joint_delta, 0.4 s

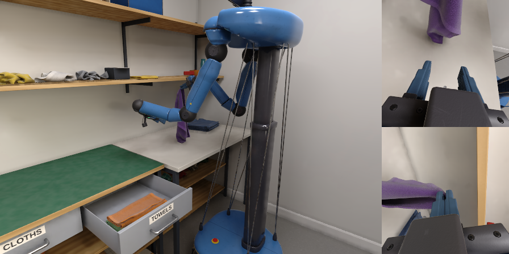R joints -31 3 137 -29 -77 -70, 535 -69 1236, 93 0 -37, 37 0 93, 4. L joints 18 19 83 57 -111 -91, 526 176 1026, -1 -82 -58, -100 0 0, 50. Torso joints 796. Base. Camera -557 1258 1383, 59 -77 -25, -79 -61 1

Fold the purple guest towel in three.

R500500500500500500502 B500500500
